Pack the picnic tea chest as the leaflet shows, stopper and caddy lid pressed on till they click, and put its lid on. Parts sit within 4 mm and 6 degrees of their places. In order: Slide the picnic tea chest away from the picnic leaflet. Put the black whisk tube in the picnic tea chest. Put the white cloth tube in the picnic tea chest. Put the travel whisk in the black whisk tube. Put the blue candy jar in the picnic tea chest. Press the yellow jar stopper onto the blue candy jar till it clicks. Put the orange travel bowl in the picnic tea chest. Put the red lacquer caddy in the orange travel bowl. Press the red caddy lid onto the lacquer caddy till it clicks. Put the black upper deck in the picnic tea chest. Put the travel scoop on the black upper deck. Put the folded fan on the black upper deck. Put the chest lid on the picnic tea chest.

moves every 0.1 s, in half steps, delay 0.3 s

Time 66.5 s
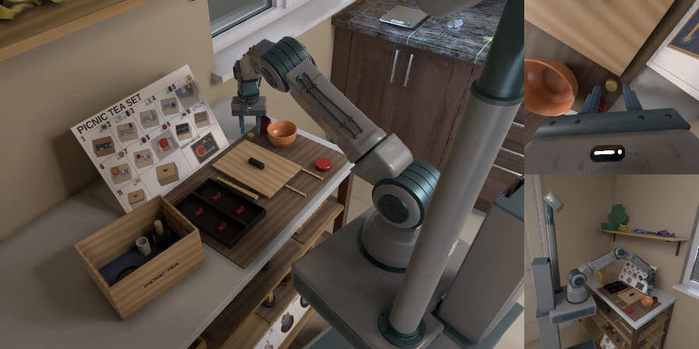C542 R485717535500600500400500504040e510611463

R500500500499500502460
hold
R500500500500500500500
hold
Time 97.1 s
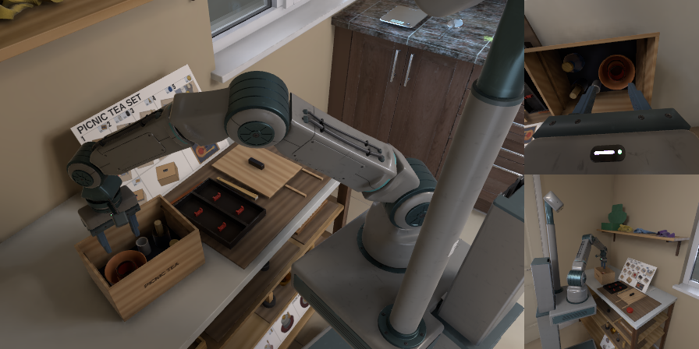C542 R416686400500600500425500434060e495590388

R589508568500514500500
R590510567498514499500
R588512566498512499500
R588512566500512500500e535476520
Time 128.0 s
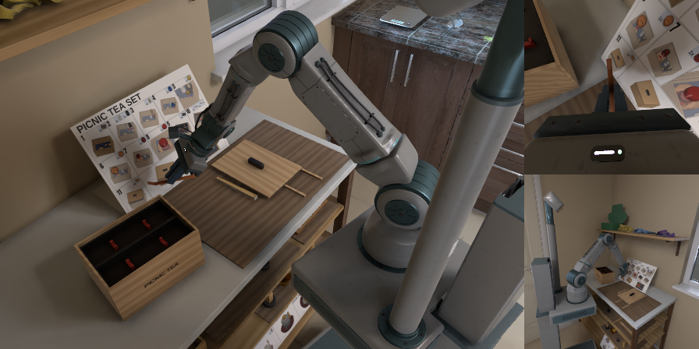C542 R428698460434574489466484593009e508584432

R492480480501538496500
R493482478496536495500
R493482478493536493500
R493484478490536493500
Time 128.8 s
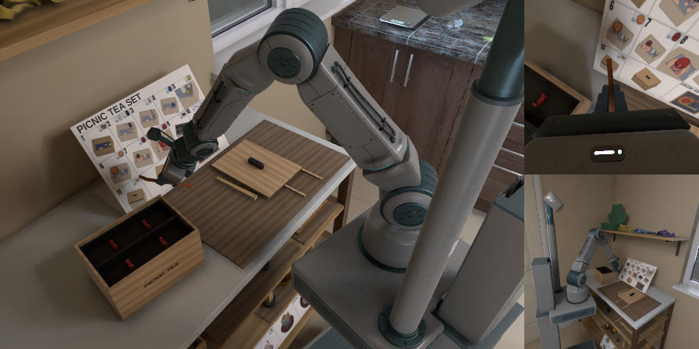C542 R425690452443579522520487597009e510576412

R495488477486534492500
R493488475485534494500
R495488477486534495500
R496488478486534495500
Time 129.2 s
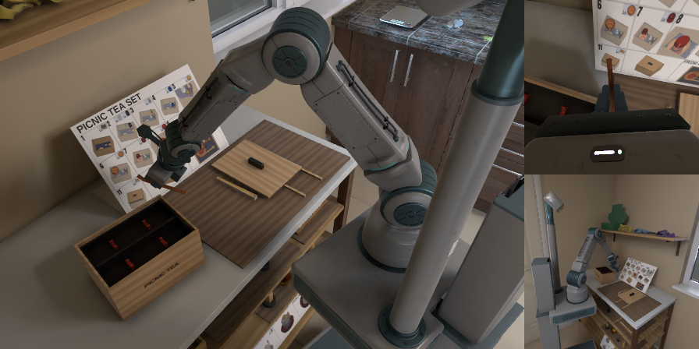C542 R424687446454584528544494590009e512575410

R496488475487534493500e490506480
R496488475487534493500
R496490475489534495500
R495490477489536495500
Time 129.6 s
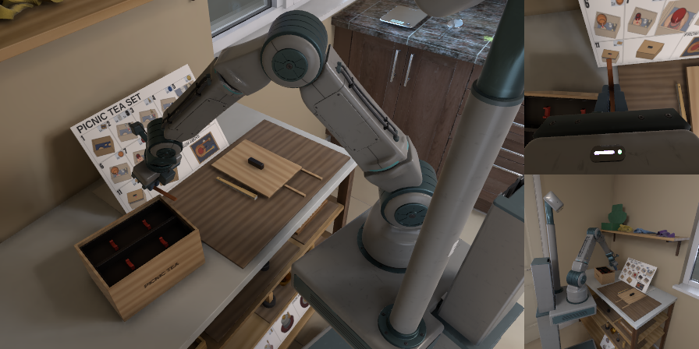C542 R423685441466589530566500575009e511575408

R495488477490536493500
R495488477492536494500
R495490477493536495500
R496490478495536494500
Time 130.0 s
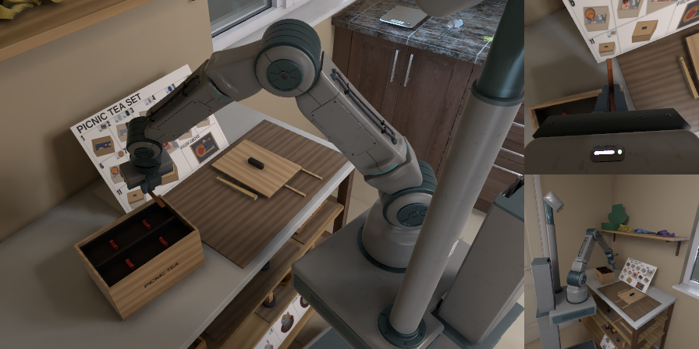C542 R422682436478593530584502555009e508577404

R496490478496536492500
R496490478497536493500
R495490477499536494500
R496490478501536496500
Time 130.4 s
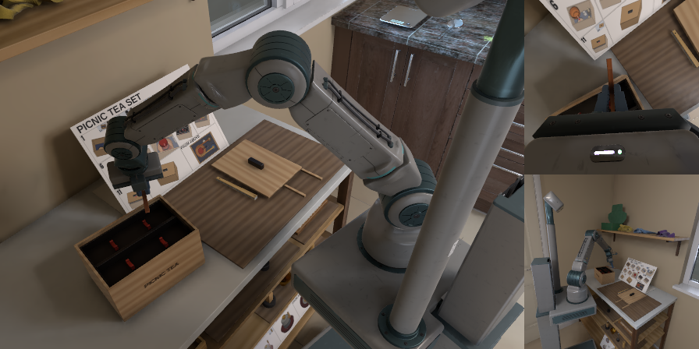C542 R421680431491595530595500530009e504580400

R496490478502536494500
R496490478503536495500
R495492479505536496500e477528474
R495492479508536496500
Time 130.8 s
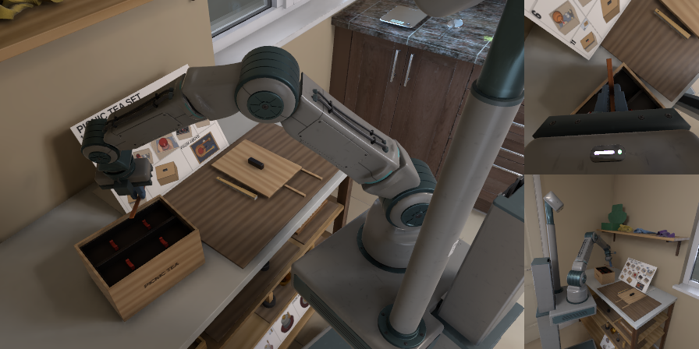C542 R420678426503595531600496502009e500584397

R496492478508536496500
R497492480510536497500
R497492480512536497500
R495494479512534497500
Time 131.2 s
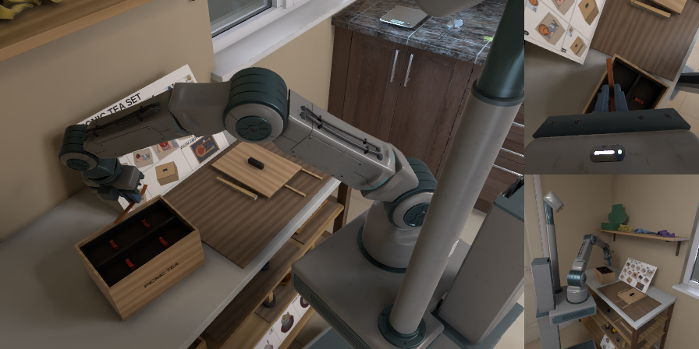C542 R419676422515593533596493475009e495591392

R495496479512534497500
R497498480516532494500
R498504482517530493500
R499530484516528492500
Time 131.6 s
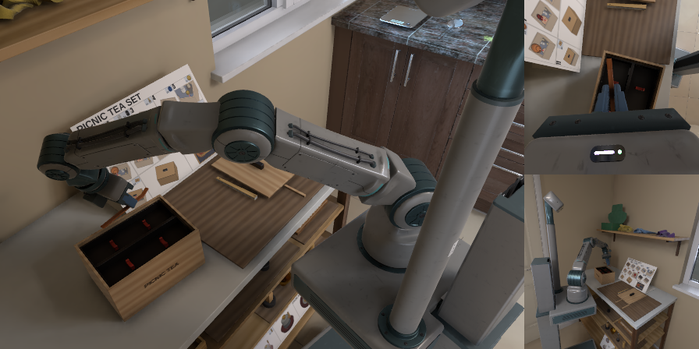C542 R418674417527590535586495449009e490598388

R499554487510524493500
R499560494505514496500
R498552499501506498500
R500530500
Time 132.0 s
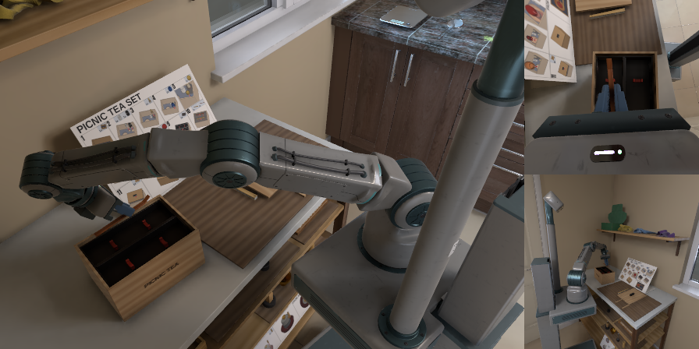C542 R418679414539583539572498431009e483610386

hold
hold
hold
hold
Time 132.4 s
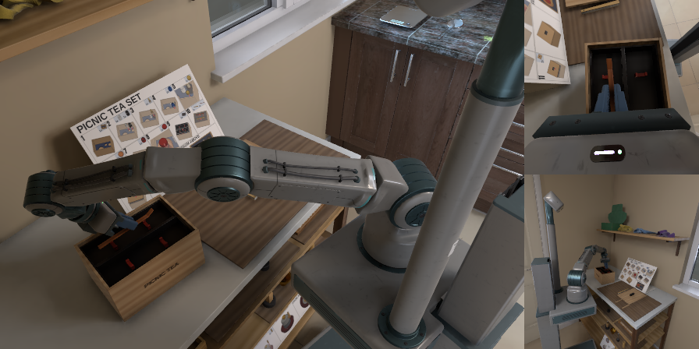C542 R418688413542582538569498427009e480619386

R499510509500502503500
R498520516502504504500
R500526514500504503500
R498526506
